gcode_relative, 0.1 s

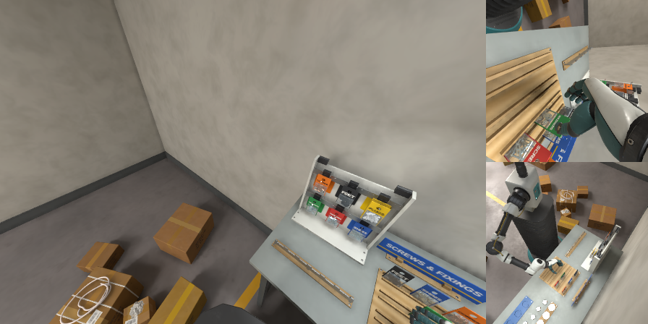R 368 -409 102, 62 -18 -77, 7 98 -17, 59, tips 15 9 124, 21 84 125, 4 84 125, -13 84 122, -28 87 109. Base. Camera 68 31 751, 72 35 -60, 43 -90 0

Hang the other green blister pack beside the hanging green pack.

G91 G1 X-1.7 Y-3.0 Z-1.8 A0.0 B0.0 C0.0 S59.8
